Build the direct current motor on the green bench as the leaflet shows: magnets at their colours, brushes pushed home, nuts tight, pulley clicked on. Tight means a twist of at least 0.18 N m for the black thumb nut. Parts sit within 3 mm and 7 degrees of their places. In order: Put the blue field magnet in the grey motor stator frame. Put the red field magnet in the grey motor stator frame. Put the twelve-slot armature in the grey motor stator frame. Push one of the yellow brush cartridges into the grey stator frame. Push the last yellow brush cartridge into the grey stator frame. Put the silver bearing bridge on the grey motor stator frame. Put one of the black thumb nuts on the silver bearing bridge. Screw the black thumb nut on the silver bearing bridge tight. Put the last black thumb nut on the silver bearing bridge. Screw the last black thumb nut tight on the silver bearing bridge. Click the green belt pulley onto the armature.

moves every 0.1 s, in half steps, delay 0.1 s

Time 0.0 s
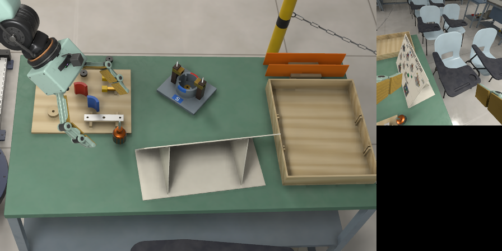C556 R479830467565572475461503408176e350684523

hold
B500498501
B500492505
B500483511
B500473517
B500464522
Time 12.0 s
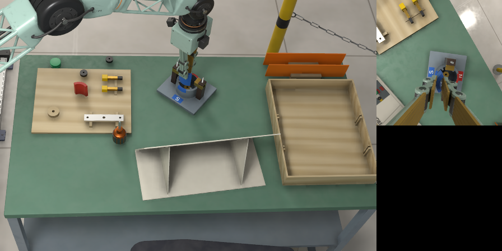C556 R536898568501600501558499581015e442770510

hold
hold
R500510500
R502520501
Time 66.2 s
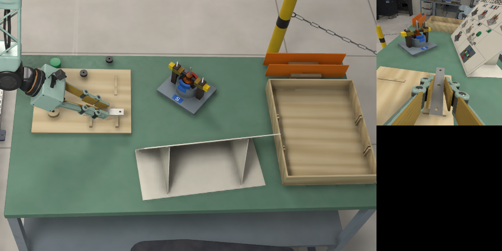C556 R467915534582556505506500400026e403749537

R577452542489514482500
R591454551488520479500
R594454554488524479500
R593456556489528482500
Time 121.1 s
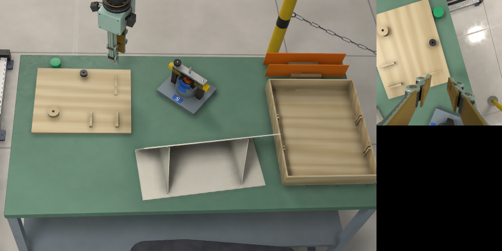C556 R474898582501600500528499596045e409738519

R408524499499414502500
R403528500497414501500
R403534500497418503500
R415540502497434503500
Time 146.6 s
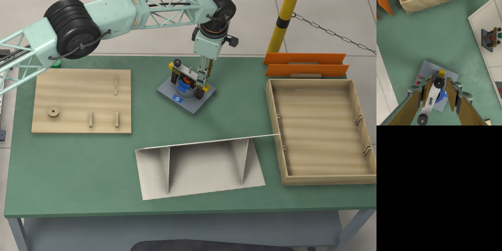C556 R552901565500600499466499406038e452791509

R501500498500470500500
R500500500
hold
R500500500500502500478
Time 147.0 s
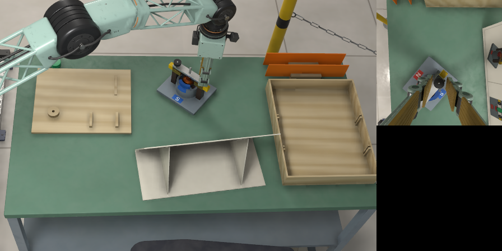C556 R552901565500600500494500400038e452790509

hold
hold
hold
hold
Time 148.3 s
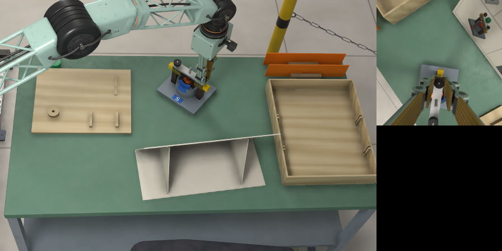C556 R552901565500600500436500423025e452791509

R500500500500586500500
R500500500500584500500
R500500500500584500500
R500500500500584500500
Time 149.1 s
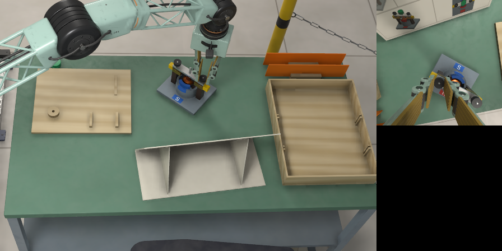C556 R552901565500600500406500533025e452791509

R502500501500584500500
R502500501500584500500
R502500501500584500500
R502500501500584500500
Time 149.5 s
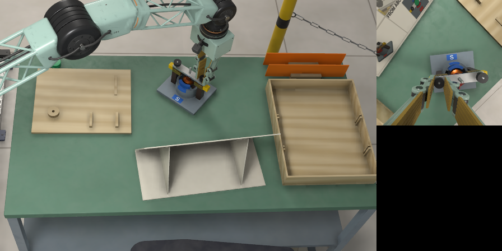C556 R552901565500600500436500577025e452791509

R502500501500584500500
R502500501500586500500
R502500501500586500500
R503500499500584500500
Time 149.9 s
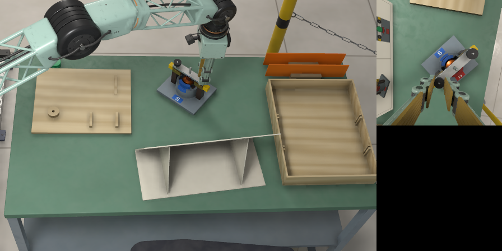C556 R552901565499600500491500600025e452791509

R503498499500584500500
R503498499500584500500
R503498499500584500500
R503498499500586500500
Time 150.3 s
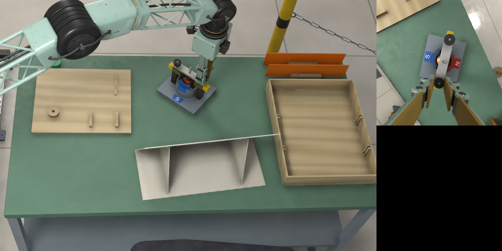C556 R552901565500600501557500582025e452790509

R503498499500586500500
R503498499500584500500
R503498499498584499500
R501498498498584499500
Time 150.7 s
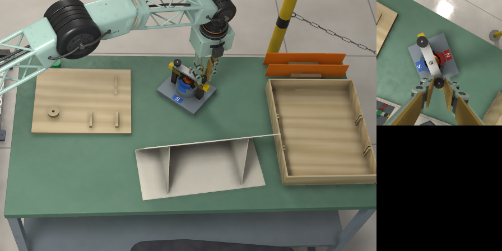C556 R552901565500600501594500535025e452790508

R501498498500586500500
R501498498500586500500
R501498498500584500500
R501498498500584500500
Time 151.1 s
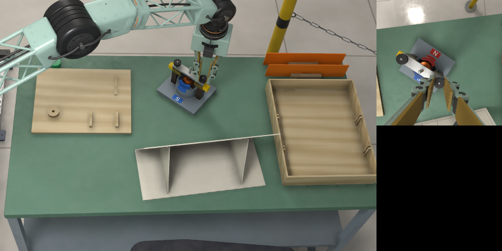C556 R552901565500600500598500482025e452790509

R501498498500584500500
R501498498500564500500
R501498498500530500500
hold
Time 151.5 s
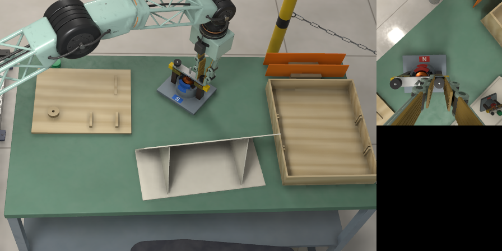C556 R552901565500600500568500427025e452790509

hold
R501498498500500500515
R501498498500500500512
hold
hold
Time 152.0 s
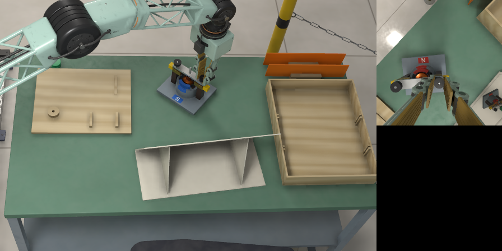C556 R552901565500600500566500425025e452790509

hold
hold
R499500502500492500500
R499500502500462500500
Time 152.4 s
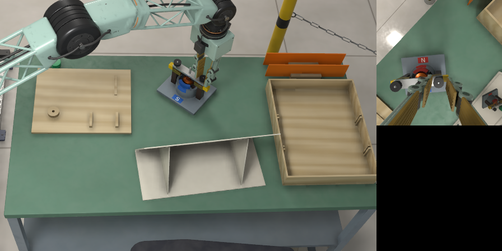C556 R553901565500600500566500425038e452790508

R500500500500432500500
R500502500500418500500
R500500500500416500500
R500500500500416500500
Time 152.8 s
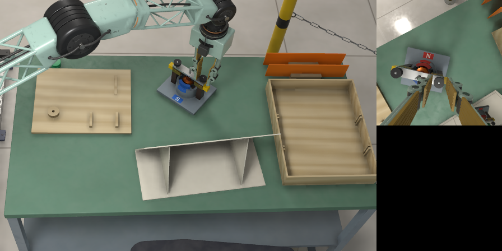C556 R552901565500600500590500456038e452790509

R500500500500416500500
R500500500500416500500
R500500500500416500500
R500500500500416500500
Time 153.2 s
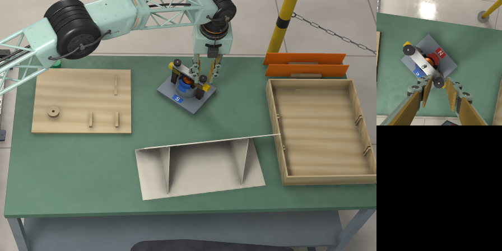C556 R553901565500600500599500515038e452790509

R501500498500416500500
R500502500500418500500
R500500500500418500500
R500500500500416500500
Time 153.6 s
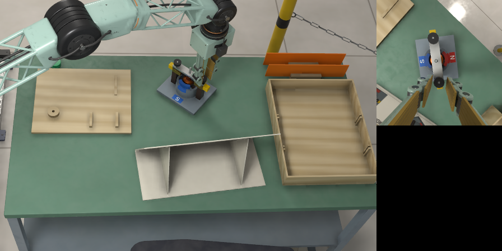C556 R553901565500600500573500569038e452791509

R500500500500416500500
R500500500500416500500
R500500500500416500500
R500500500500416500500
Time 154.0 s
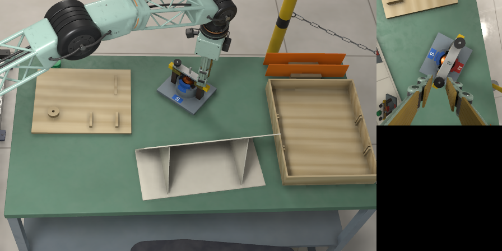C556 R552901565500600500528500596038e452791509

R500498500500416500500
R500500500500418500500
R500502500500418500500
R500500500500416500500
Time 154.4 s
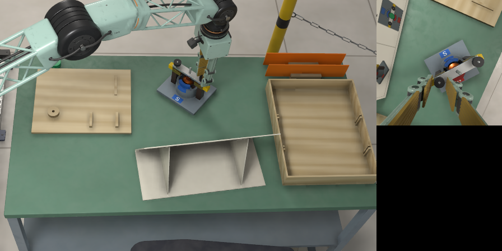C556 R552901565499600500468500595038e452791509

R500500500500416500500
R500500500500416500500
R500500500501416498500
R500500500500416500500
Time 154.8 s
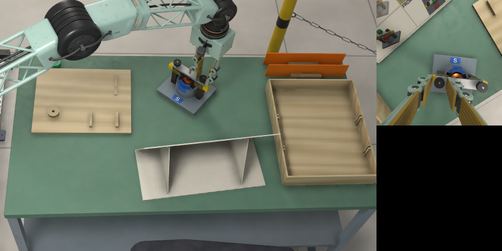C556 R552901565499600500416500554038e452792509

R500498500500416500500
R500502500500416500500
R500500500500418500500
R500498500500418500500
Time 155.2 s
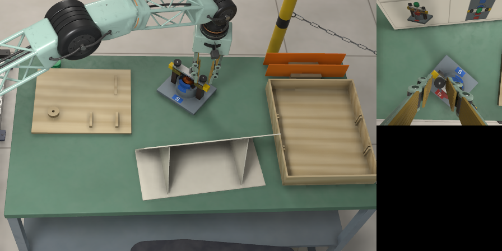C556 R552901565500600500400500496038e452791509

R500502500500416500500
R500500500500420500500
R500500500500446500500
R500500500500478500500
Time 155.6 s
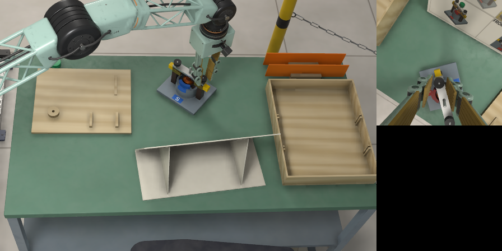C556 R552901565500600500419500441038e452791509

hold
hold
R500500500500502500478
hold
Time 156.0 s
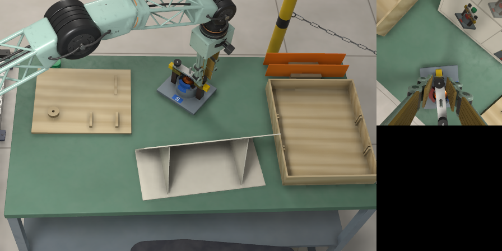C556 R552901565500600500425500434038e452791509

hold
hold
hold
hold
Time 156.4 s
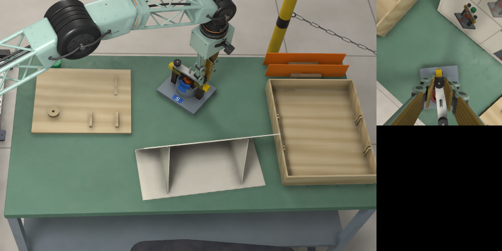C556 R552901565500600499425500434025e452791509

R500500500500504500500
R500500500500530500500
R500500500500562500500
R500500500500580500500
R500500500500582500500
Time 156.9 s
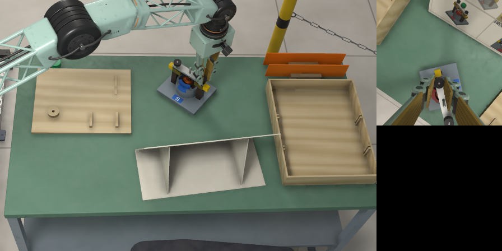C556 R552901565500600499416500445025e452791509

R500500500500582500500
R500500500500584500500
R502500501500586500500
R502500501500584500500
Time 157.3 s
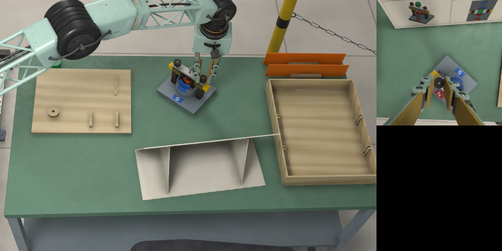C556 R552901565500600500400500502025e452791509

R502500501500584500500
R502500501500584500500
R502500501500584500500
R502500501500584500500
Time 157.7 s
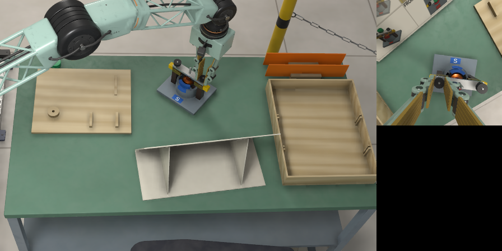C556 R552901565499600500424500564025e452791509

R502500501500584500500
R502500501500584500500
R502500501500584500500
R502500501500584500500
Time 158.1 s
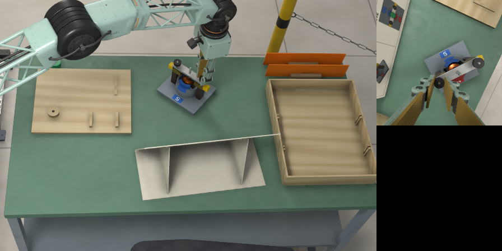C556 R552901565499600500474500596025e452791509

R503500499500582500500
R503500499500584500500
R503500499500584500500
R502500501500584500500
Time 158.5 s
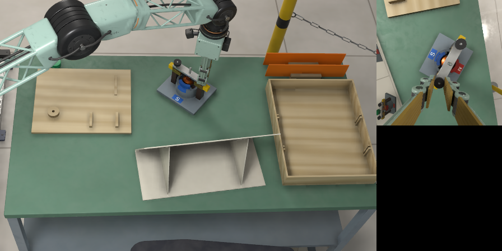C556 R552901565499600500526500597025e452791509

R502500501500584500500
R503500499500584500500
R503500499498584499500
R503500499498584499500
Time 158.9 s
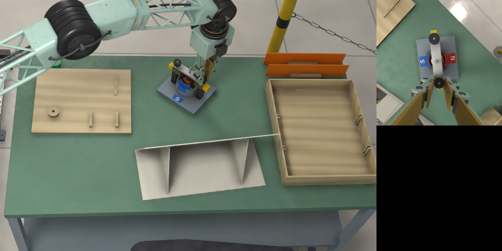C556 R552901565499600501581500559025e452791509

R501500498500582500500
R501500498500582500500
R501500498500584500500
R501500498498584499500
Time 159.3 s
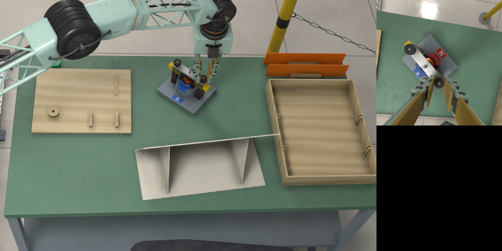C556 R552901565500600501599500511025e452791509

R501500498500584500500
R501500498500584500500
R501500498500584500500
R501500498498560499500
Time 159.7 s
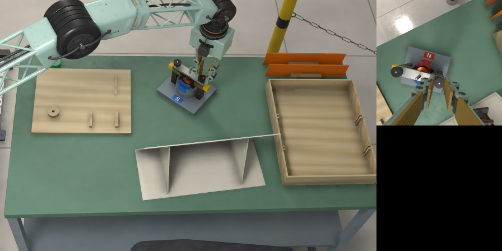C556 R552901565500600501584500445025e452790509

hold
R500500500500504500500
R501500498500500500500
R501500498500500500514
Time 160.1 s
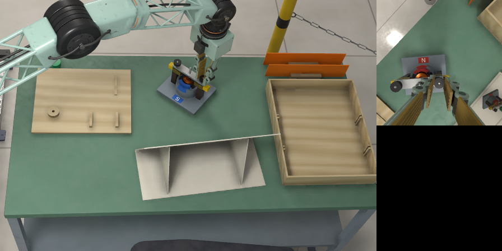C556 R552901565500600500566500425025e452790509

R501500498500500500512
hold
hold
R499500502500498500500
